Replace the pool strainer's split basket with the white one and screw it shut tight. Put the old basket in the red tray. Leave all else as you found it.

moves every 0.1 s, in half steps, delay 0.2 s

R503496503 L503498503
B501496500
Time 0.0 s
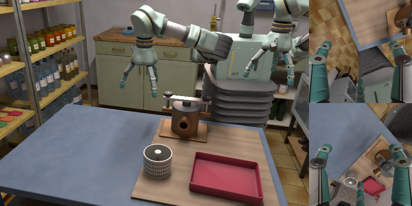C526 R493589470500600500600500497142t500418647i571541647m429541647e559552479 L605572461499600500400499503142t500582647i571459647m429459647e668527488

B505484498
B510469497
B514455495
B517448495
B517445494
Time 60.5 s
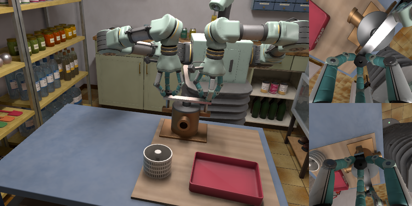C526 R517596472504600500577497564027t500478645i519511645m483511645e457557506 L553596465496600501412496548026t500521646i518489645m482488646e625539471

R501492499490352501500 L501492504507352499500
R501490499492352500500 L501492504507352499500
R501490499493352501500 L501492504506352500500
R503490500493352501500i476484484m525486483 L500492503506354500500
R503490500490352501500 L501492501506354500500
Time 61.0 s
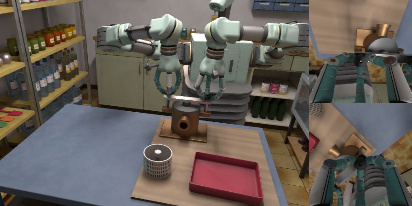C526 R516596472504600500488501599027t500478645i518512645m482510646e456554508 L553596465496600501413497452026t500522646i518489645m482489646e625541470

R503490500492352500500 L501492501506354500500
R503490500492352500500 L501492501506352500500m524519483e496516493
R503494500493352501500 L501494501506352500500e496522490
R503496500493352501500 L501498501507352499500
R503496500493352501500 L501498501507352499500
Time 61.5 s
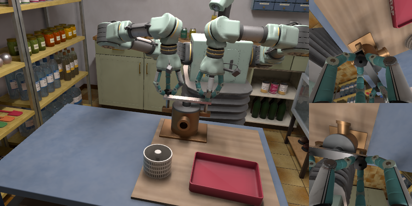C526 R516595472504600499410504543027t500478645i518511645m482510645e457551509 L553595465496600501493500400026t500522646i518489645m482489646e625543469

R503496500493354501500 L503498503507352499500
R503496500493354501500 L503498503506352500500
R503496500493352501500 L503496503504352499500i476516485
R504496502493352501500 L503496503504352499500
R503496503493352501500 L501496501507352499500
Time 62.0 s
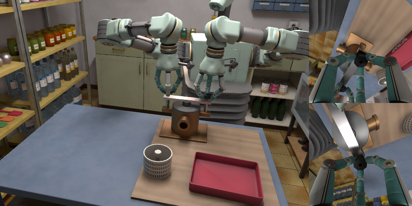C526 R516595472504600499415503448027t500477645i518511645m482510645e457549511 L553595465496600501580504440026t500522646i518489645m481490646e625547468

R501496501493360501500 L501498501506360500500
R501496501496396501500 L503498500506398500500
L503496503503440500500
Ri476485485m524487485
Rt500515493i482489490m518490490
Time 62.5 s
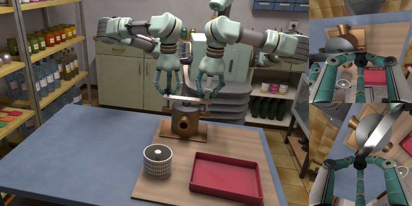C526 R516595472505600499494499400027t500477645i519510645m482510645e457547512 L553595465496600501595504531026t500522646i518489645m481490646e624550466

Rt500513494i484490492m516491492 L503498503i477517485
hold
R503492503t500514494i483490491 L503492503
R503480503 L504480502
R498466504500504500500 L508466500500504500500
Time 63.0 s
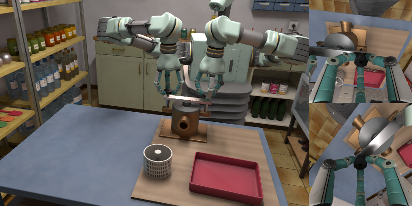C526 R516594472505600499504499400028t500477645i519511645m482510645e457547512 L553595465495600501591504541026t500522646i518490645m481490646e624551466

R487454507500510500500 L517456498499510499500
R470458512501520501500 L531458492499520499500e522478506
R449470518501532501500 L550474486497532500500
R434486521501542501500 L560496482497542500500
R429498524501548501500 L561518480499548499500
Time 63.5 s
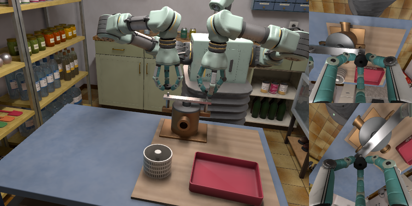C526 R514589472505600499500499400028t500477645i519511645m482510645e457544514 L555589464496600501593503537026t500522646i518490645m481490646e625546468

R430508522503550503500 L553538483499550499500
R437518521503550503500 L546554487499550499500
R446528518503550503500 L540564490499550499500
R456540517501550501500 L537568490497550497500
R466554513501550501500 L537570490497550497500
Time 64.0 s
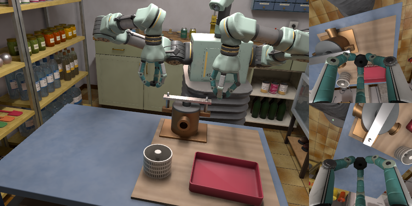C526 R501589476503600499469500405028t500477645i519511645m482510645e450548523 L565593460497600501600503507026t500522646i518490645m481490646e635548466

R474564511501550501500 L537570490499550499500
R480572508501550501500 L536570491499550499500t500478488i478517485
R484576507501550501500 L536568491499552499500
R484578507500550503500 L536570491499552499500
R486580508500550503500e488538511 L536568491499550499500
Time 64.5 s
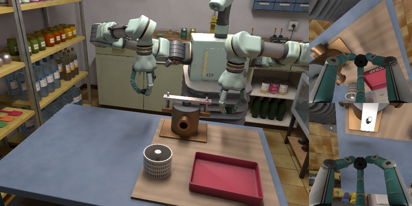C526 R493600478502600500439501421028t500477645i519511645m482510645e445556528 L572607458498600500596502473026t500522646i518490645m481490646e642556464

R486580508500550503500 L536570491499550499500
R486580508501552501500 L536570491499550499500
R484580507501552501500 L533570491500550497500
R484580507501552501500 L524568494500546497500
R487578507500550503500 L516562496500544500500
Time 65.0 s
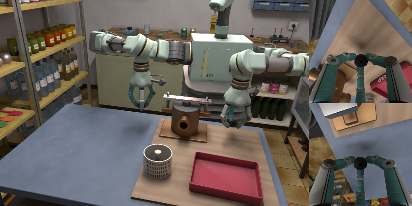C526 R490616479501600500416500446028t500477645i519511645m482510645e442564531 L578621456499600500581501442026t500522646i518491645m482490646e649563463

R490574507499546501500 L508552500500544500500
R496566504499544501500 L504534502500536500500t500477488i478516486m523519483
R498552504500544500500 L503518503500524500500
R501536501500536500500
R501518501500524500500
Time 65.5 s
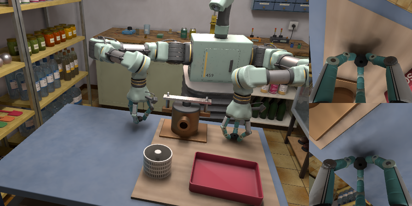C526 R487632480500600500403500477028t500477645i519511645m482510645e441571533 L582633455500600500560500420026t500522646i518491645m482490646e651569462

hold
hold
hold
hold
Rt500507497i491495496m508495496 Lt500488495i488508494m513510493
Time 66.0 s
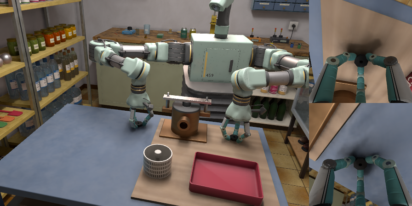C526 R487637480500600500400500493028t500477645i519511645m482510645e441573533 L581634455500600500556500417026t500522646i518491645m481490646e651570462

Rt500499500i499500500m501500500 Lt500501500i499500500m501500500
Rt500499500i501501500m499501500 Lt500501500i501499500m499499500
R503494503t500498500i502501500m498501500 L501496501t500502500i502499500m498499500
R503482503t500497500i503501500m497502500 L501482501500506500500t500503500i503499500m497499500
R501464501t500493500i506503500m493504500 L501460501500514500500t500508500i507496500m492496500
R501432501499496499500t500494501i506503501m493504501 L501426501500520500500t500515500i514491500m486491500
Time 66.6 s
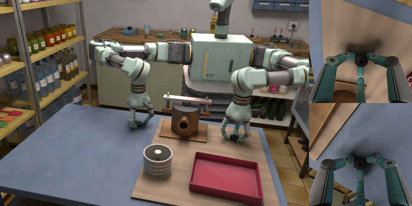C526 R487636480500600500400500493033t500474645i521512646m480512646e441573533 L581634455500600500556500417032t500526646i521489646m479489646e651570462

R503406500500490500500i505503501 L503396503499526501500t500512500
R504384499500484500500m497502501 L503374503500528500500
R506374497500480500500e512444489 L503364503500530500500i503498500m497498500
R506368497500476500500 L503360503500530500500
R504368496500476500500t500499500 L500360503500532500500
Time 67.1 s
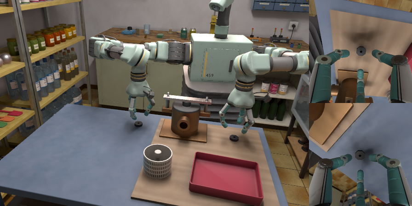C526 R487622480500600500401500488048t500468646i528516647m472516647e441569533 L581618455500600500543500410063t500540646i534481646m466480646e651560464

R504370499500474500500 L486366508500534500500
R504376499500476500500 L467378515500536500500
R504398499500480500500 L433412528500536500500
R503424500501486501500 L404448539500536500500
R503454500 L384482546500534500500
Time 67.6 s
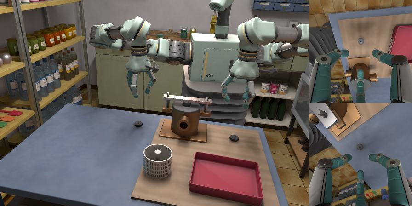C526 R488597479500600500404500472049t500467646i528516647m472516647e444558531 L579592455500600500521500402064t500540646i534480646m465480646e648541470

L374500550500532500500
L374508550500532500500
L373512552500532500500
L374514550499532501500
L381518549500530503500
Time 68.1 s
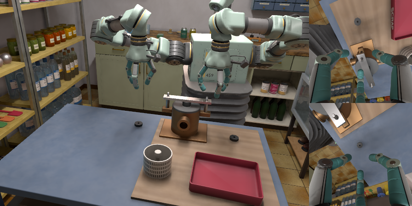C526 R488589478500600500406500467049t500467646i528516647m472516647e446552530 L556589464501600500498500400064t500540646i534480646m465480646e627537472

L410532539500522503500
L444546525501514501500
L476552512
L494548506
L500532503
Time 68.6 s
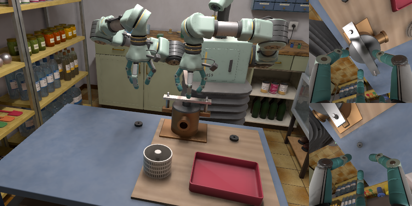C526 R487589479500600500405500467049t500467646i528516647m472516647e446552530 L536595471500600500482500402064t500540646i534480646m465480646e607539476

L503516503499500501500
hold
hold
hold
hold
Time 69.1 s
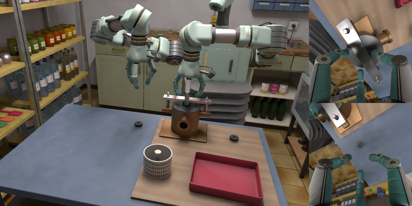C526 R488589478500600500406500467049t500467646i528516647m472516647e446552530 L535601472500600500482500402064t500540646i534480646m465480646e606544474

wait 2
Lt500495500i496502500m504502500
hold
Lt500495500
Lt500496500i497502500m504502500
Lt500496500i497502500m504502500
Lt500499500i497502500m504502500
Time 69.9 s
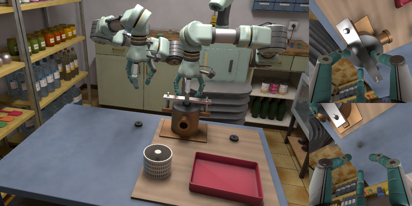C526 R488589478500600500405500467049t500467646i528516647m472516647e446552530 L535600472500600500482500402056t500536646i531482646m469482646e606544474

Lt500501500i497502501m503502500
Li497501501m503502501
Li496502500m503502500
Li495502500m504502500
Li496503500m504503500
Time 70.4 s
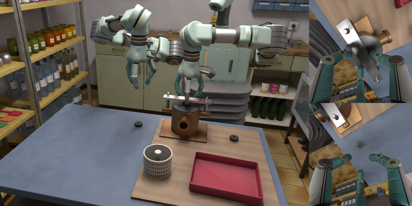C526 R488589478500600500405500467049t500467646i528516647m472516647e446552530 L535600472500600500482500402048t500535647i527485647m474485646e606544474

Li496502500m504502500
Li496503500m504502500
Li496502500m504502500
Li496502500m504503500
Li496502500m504503500
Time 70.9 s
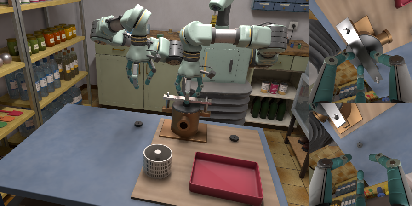C526 R488589478500600500405500467049t500467646i528516647m472516647e446552530 L535600472500600500482500402039t500535647i521488647m479488647e606544474

Li496503500m504503500
Li496503500m505502500
Li495503500m505502500
Li495502500m505503500
Li495503500m505503500
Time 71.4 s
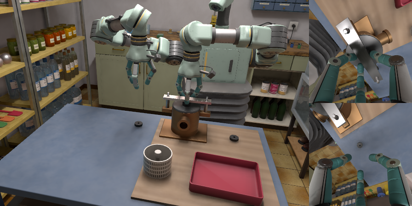C526 R488589478500600500405500467049t500467646i528516647m472516647e446552530 L535600472500600500482500402030t500535647i515492647m485492647e606544474

Li499500499m505503499
Lm506504499
Lm506504499
Li500501500m502502499
Lt500486496i485509491m515510489
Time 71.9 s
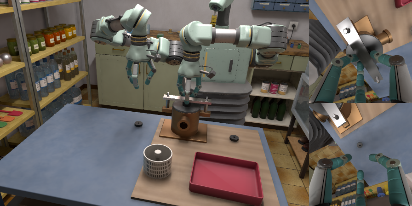C526 R488589478500600500405500467049t500467646i528516647m472516647e446552530 L535600472500600500482500402024t500535647i511493646m490494647e606544474

Lt500473490i472517478m528517475
Lt500465483i467520468m535522463
Lm533522465
Li468520468
hold
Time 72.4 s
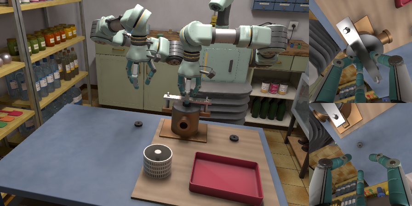C526 R488589478500600500405500467049t500467646i528516647m472516647e446552530 L535601472500600500482500402015t500532646i506495644m496495645e606544474

Lm533522465
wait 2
L503484503
L503470503
L503456503i469520469
R506496503 L504448502
R521496499 L519446491
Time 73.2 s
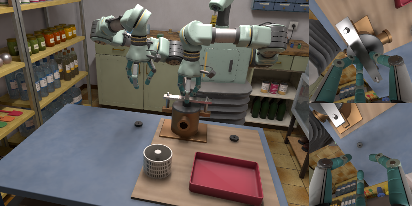C526 R488589478500600500405500467049t500467646i528516647m472516647e446552530 L535600472500600500482500402014t500531646i505495644m496495645e606543474

R543498495 L539442477e527476502
R575498486 L570452455
R604500479 L596462436
R627500474 L615478424
R637502472 L621486418
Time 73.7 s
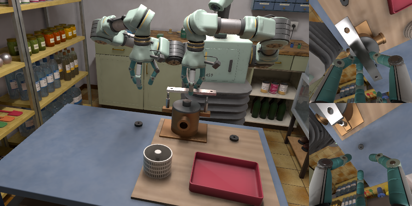C526 R494589477500600500405500467049t500467646i528516647m472516647e449550524 L541589467500600500482500402014t500531646i505495644m496495645e613537475

R638504474 L622492420
R636504475 L622496420
R635510477 L621496421
R628516478 L615498424499500499500
R595540484499498499500 L598496435
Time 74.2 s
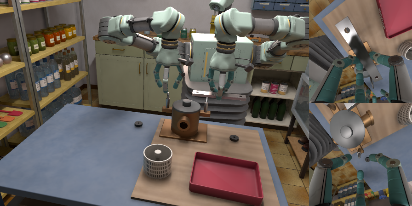C526 R518590472499600500406499467049t500467646i528516647m472516647e460546508 L562588453499600500481500402014t500531646i505495644m496495645e630537472

R555560492 L575496451
R521568499 L545494474
R503560503 L520494489
R498538504
hold
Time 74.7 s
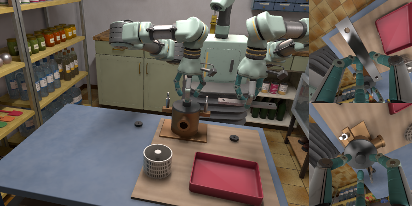C526 R535599468499600500406500467049t500467646i528516647m472516647e470549494 L581588440500600500482500402014t500531646i505495644m496495645e643537472

L503496503
hold
hold
hold
Rt500505500i495497500m505497500
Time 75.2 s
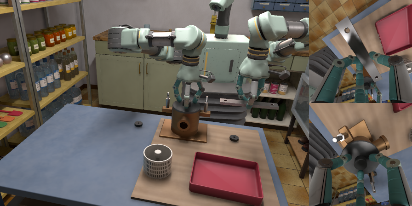C526 R535604468500600500406500466049t500467646i528516647m472516647e470552494 L581588439500600500481500402014t500531646i505495644m496495645e643537472

hold
Rt500505500i495497500m505497500
Rt500505500i495497500m505497500
Rt500505500i495497500m505497500
Rt500505500i495497500m505497500
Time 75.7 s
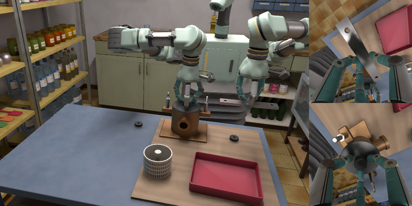C526 R535604468500600500406500466038t500472646i523513647m477513647e470552494 L581588439500600500481500402014t500531646i505495644m496495645e643537472

Rt500505500i497499500m505497500
Rt500501500i498499499m502499499
Rt500511495i484491492m515491492
Rt500521489i471484482m528484482
Rt500528483i464480472m535480472
Ri466480473m534480473
R503486503t500527484
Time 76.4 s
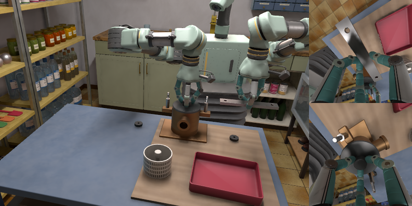C526 R534604468500600500406500466026t500478646i518511646m482510646e470552494 L581588439500600500481500402014t500531646i505495644m496495645e643537472

R503468503
R503444503t500526485
R503424503
R490412501
R472414496
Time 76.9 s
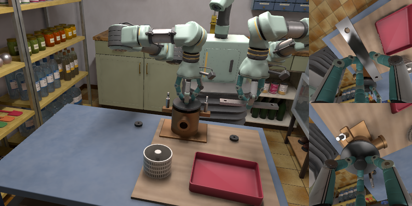C526 R534599468500600500406500467026t500479645i518511646m482510646e470550494 L581588439500600500481500402014t500531646i505495644m496495645e643537472

R438430490
R404456483
R379478477500502500500
R365494474
R365510474
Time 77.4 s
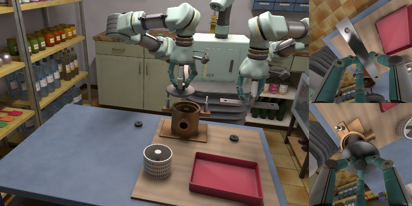C526 R525586466500600500406500466026t500479645i518511646m482510646e467542501 L581588439500600500481500402014t500531646i505495644m496495645e643537472

R370532477
R387562480
R410590483
R430612487
R441624490
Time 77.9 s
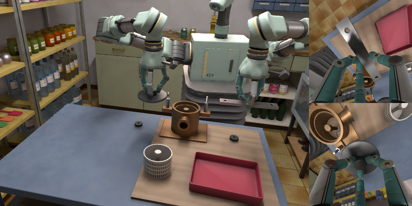C526 R499592461501600500406501467026t500479645i518511646m482510646e456547513 L581588439500600500482500402014t500531646i505495644m496495645e643537472

R448628492
R449628493
R459620495
R470606498
R486586500
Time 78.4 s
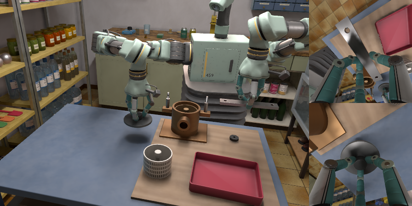C526 R487617458500600500406500467026t500479645i518511646m482510646e449561517 L581588439500600500481500402014t500531646i505495644m496495645e643537472

R496562501
R500538503
R501518501
hold
hold
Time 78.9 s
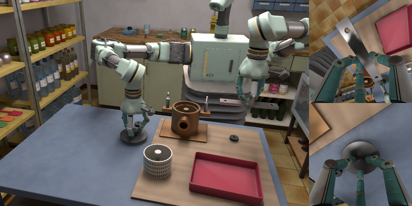C526 R484632458500600500406500467025t500479645i518511646m482510646e447569518 L581588439500600500481500402014t500531646i505495644m496495645e643537472

Ri467479474m534481474
hold
R501496501
hold
hold
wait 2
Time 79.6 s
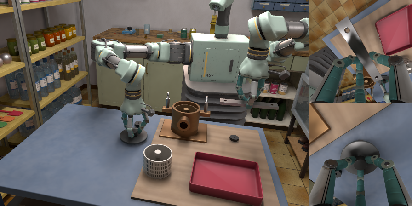C526 R484632458500600500406500467026t500479645i518510646m483510646e447569518 L581588439500600500481500402014t500531646i505495644m496495645e643537472

hold
Li470520469
Lm532522465
Rt500525486i468480476m532481476 Li471520469m531522465
R503498503t500513494i483489491m517490491 Lm532522465
R503500503t500499500i500500501m501500500 Li470520469
Rt500499500i501501500m499501500
Rt500498500i502501500m498501500
R501490504t500497500i502502500m497502500 Lm533522465
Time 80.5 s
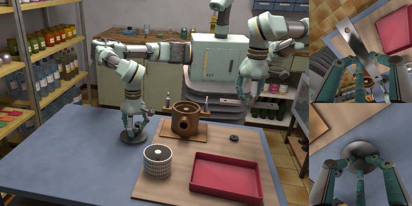C526 R484632458500600500406500467028t500477646i519510647m482511646e447569518 L581588439500600500481500402014t500532646i505495643m496495645e643537472

R501468504t500494500i505503500m494504500
R507434504i505503500 Li469519469
R520400506t500498501m496502500
R535376508
R546364511
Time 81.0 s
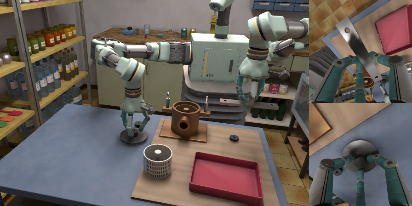C526 R484629458500600500406500467040t500471646i524514647m476514647e447568518 L581588439500600500481500402014t500532646i505495643m496495645e643537472

R556360513
R560360514
R572368517
R589382521
R611412527
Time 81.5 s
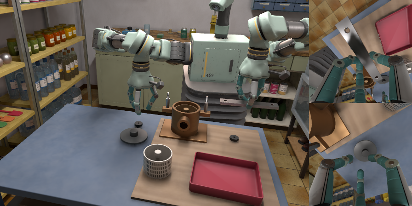C526 R492604459500600500406500467043t500471647i526515647m474515647e451556516 L581588439500600500482500402014t500532646i505495643m496495645e643537472

R629446529
R641480532
R645506534
R635530532
R618554529
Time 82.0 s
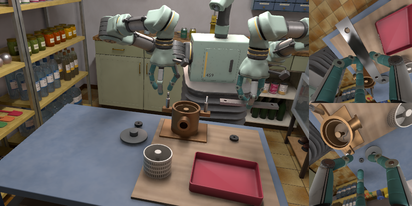C526 R513588464500600499406500467043t500471647i526515647m474515647e460545508 L581588439500600500481500402014t500532646i505495643m496495645e643537472

R584568522
R549570514
R521554508
hold
R503512503
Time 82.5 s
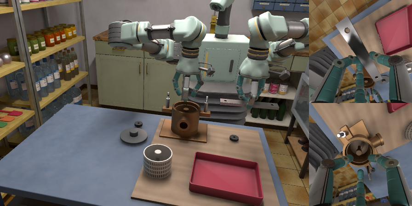C526 R534598468499600500406499467043t500471647i526515647m474515647e470549495 L581588439500600500482500402014t500532646i505495643m496495645e643537472

hold
hold
hold
R501510501t500506500i495497500m504497500
R501522501
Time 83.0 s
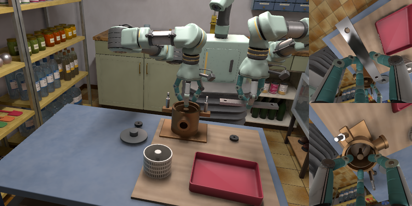C526 R535602468500600500406500467043t500471647i526515647m474515647e470552494 L581588439500600500481500402014t500532646i505495643m496495645e643537472

R501536501i495497500m504497500
R501540501t500503499i496498499m504498499
R501538501t500500499i499499500m502499500
R501534504
R503522503t500499500
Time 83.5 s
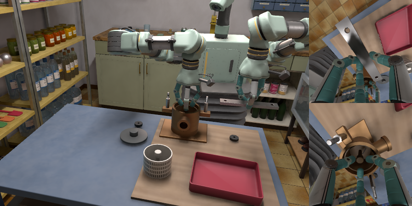C526 R534608468500600500406500467030t500478646i520511647m479512646e469554493 L581588439500600500481500402014t500532646i505495643m496495645e643537472

hold
hold
hold
Rt500503500i496498500m504498500
R501498501t500504500i495498500
Rt500504501i495498500m505498500
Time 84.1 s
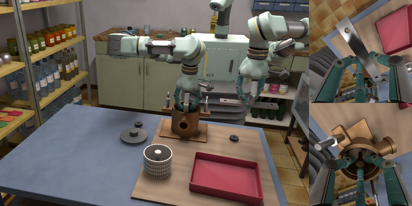C526 R535612468500600500406500467030t500477646i519511647m480511647e469557492 L581588439500600500481500402014t500532646i505495643m496495645e643537472

Rt500504501i495497500m505498500
Rt500505500i495497500m504497500
Rt500506500i495497500m502498500
Rt500507497i492495496m508495496
Rt500512493i484491489m516490490
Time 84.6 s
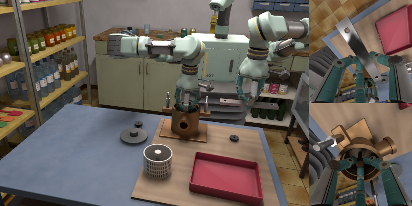C526 R534612468500600500406500467018t500482647i514508647m485509647e469557492 L581588439500600500481500402014t500532646i505495643m496495645e643537472

R503494503t500517490i478487484m523487485
R503476503i480488485
R503452503i480488486m521488486
R503424503
R503402503
